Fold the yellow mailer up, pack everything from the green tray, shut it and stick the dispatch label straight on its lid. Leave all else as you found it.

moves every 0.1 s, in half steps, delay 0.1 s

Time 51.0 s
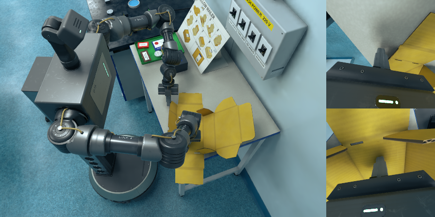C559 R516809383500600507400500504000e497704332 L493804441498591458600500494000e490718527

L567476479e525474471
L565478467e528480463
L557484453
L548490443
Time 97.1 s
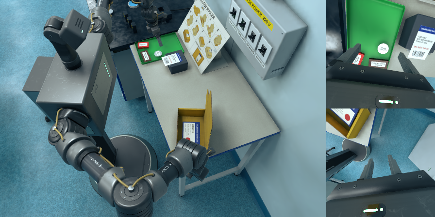C559 R516760329502599513578507438041e470670283 L474781553519598502525497403108e408702569

L393512561506528497500e379464472
Re501498501 L419534548503522497500e413486474
Re500500500 L446560530501514499500e453510484
L477574516e487518495
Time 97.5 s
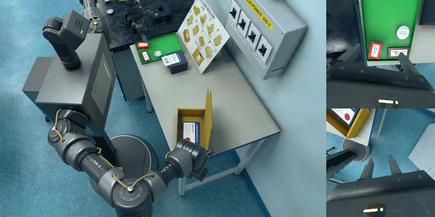C559 R516760329502599513578507438041e470670283 L454785564521598501507500400108e383697564

L493564507500502500500e504516502
L499532501500502500500e507510502
hold
hold
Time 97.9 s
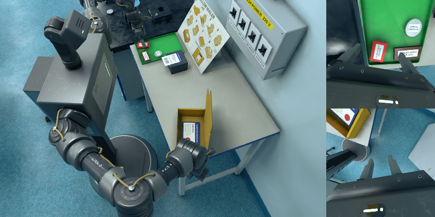C559 R517760329502599513578507438041e470670283 L452795565521598501505500400108e382700563

hold
hold
hold
L503500500
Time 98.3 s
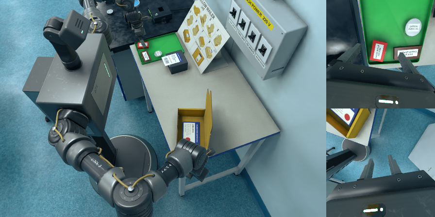C559 R516760329502599513578507438041e470670283 L452795565521598501505500400108e382700563

L503500500
hold
hold
hold
L501510501500500500460
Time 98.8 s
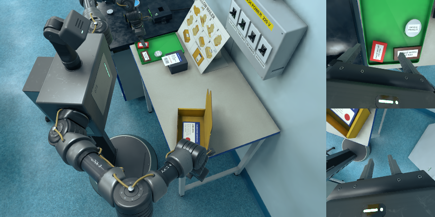C559 R516760329502599513578507438041e470670283 L452795565521598501505500400108e383700564

L501522501500500500460
L501528501500500500460
L501528499500500500460
L501528499500500500470
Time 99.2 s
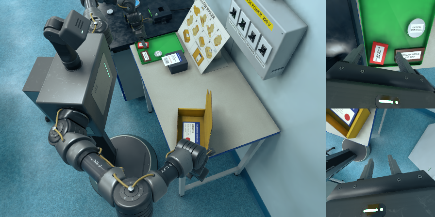C559 R516760329502599513578507438041e470670283 L452800566521598501505500400076e385701564

L501530499
L500532500e513516502
L500530500e507514502
L499520501e506512500
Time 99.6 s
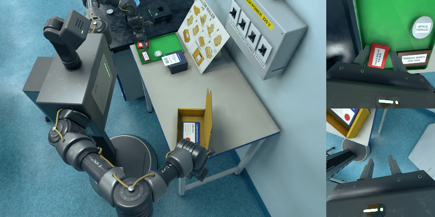C559 R516760329502599513578507438041e470670283 L453807566521598501505500400061e387703565

hold
hold
hold
hold
hold
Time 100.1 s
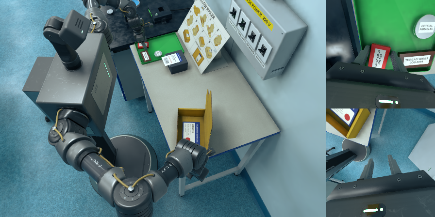C559 R516760329502599513578507438041e470670283 L452808566521598501505500400061e387704565

hold
L499500499
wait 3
L500500500500500500496
hold
hold
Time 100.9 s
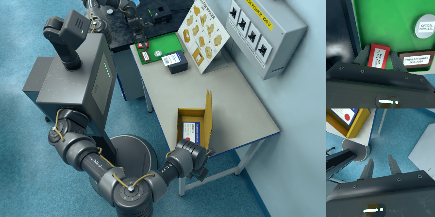C559 R516760329502599513578507438041e470670283 L452808565521598501505500400061e387704565

L500500500500500500496
hold
L500498500500500500496
hold
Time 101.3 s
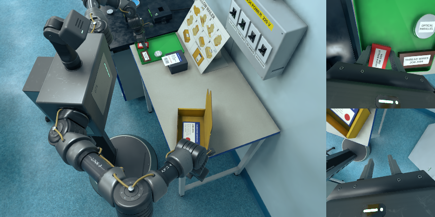C559 R516760329502599513578507438041e470670283 L452808566521598501505500400050e387704565

L499500499500500500496
L499500499
hold
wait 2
L500468500
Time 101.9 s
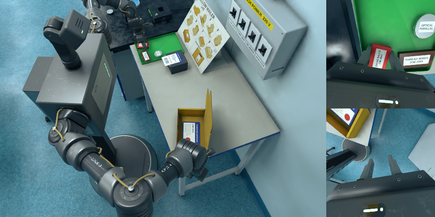C559 R516760329502599513578507438041e470670283 L452808565521598501505500400050e387704565

L500434500
L501406499e471474492
L504398496500498500500
L522410488500492500500
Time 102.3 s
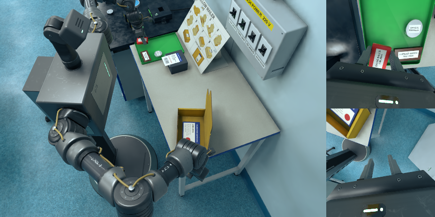C559 R516760329502599513578507438041e471669283 L453791565521598501505500400050e382699563

L542430478501488501500
L574460459500480500500
L599484445500474500500e608506529
L615498435500470500500e643508526
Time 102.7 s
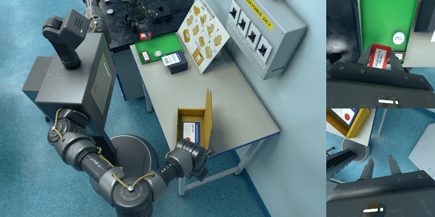C559 R516760329502599513578507438041e471669283 L463782559521598504516500401050e388696565

L622500432500466500500e661506518
L618502424500464500500
L612500418500464500500
L600500408500466500500
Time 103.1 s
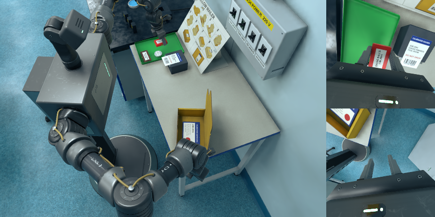C559 R517760329502599513578507438041e470670283 L487782545519598509539501408050e420698569

L589500399500464500500
Re500500500 L577500386500464500500e661492442
L566500377499464499500e662470425
Re500498500 L554498372500464500500e654448407
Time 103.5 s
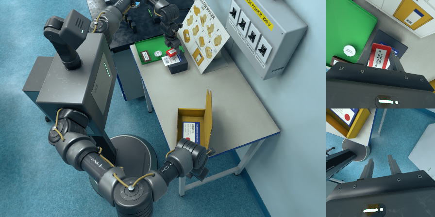C559 R516760329502599513578507438041e470670283 L505783523516598513560501420050e453698561

L542498369499464501500e648438386
L537498368500466500500e633446375
L535498367500466500500e618456365
L530500367499468501500e599468360
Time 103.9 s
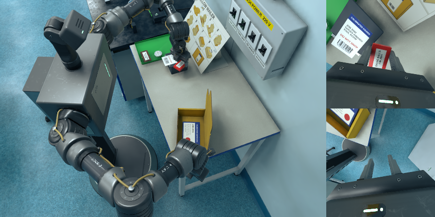C559 R517760329502599513578507438041e470669283 L514782497513598517578500437050e484688538

L525500368499468501500e582482359
L521500369499470499500e565490364
L517500370499472499500e551484363
L513500369499472499500e541490364
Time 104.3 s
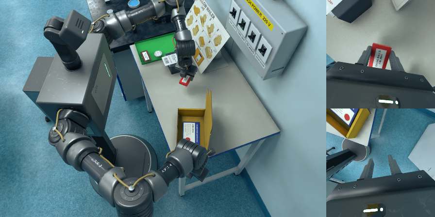C559 R517760329502599513578507438041e470669283 L519783470509598519590500456050e501683510

L508500370500472500500e530498370
L505502370499472501500e518494363
L507502369500474500500e510498366
L508500370499474499500e502512376
